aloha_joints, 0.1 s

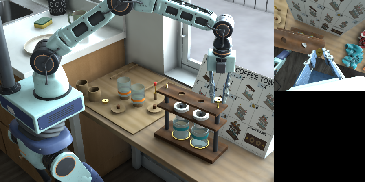R joints 44 49 -16 60 13 73 -94, 423 -498 1013, 0 1 -100, 59 -81 -1, 27. Torso joints 384. Base. Camera -690 -1292 1881, 57 63 -53, 73 -69 -4
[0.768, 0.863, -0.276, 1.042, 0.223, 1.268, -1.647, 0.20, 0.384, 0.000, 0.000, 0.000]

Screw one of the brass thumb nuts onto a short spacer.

[0.768, 0.867, -0.274, 1.051, 0.224, 1.255, -1.648, 0.12, 0.384, 0.000, 0.000, 0.000]
